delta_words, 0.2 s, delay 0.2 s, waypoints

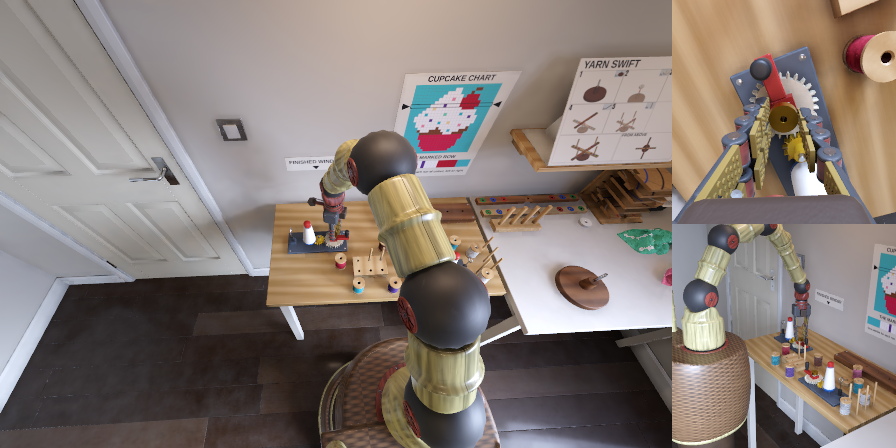R -7 903 584, 0 100 0, -27 0 -96, 28. Base. Camera 977, 0 82 57, 100 0 0

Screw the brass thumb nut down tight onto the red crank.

R right 1 up 1 cw 42 close 10 B500500500
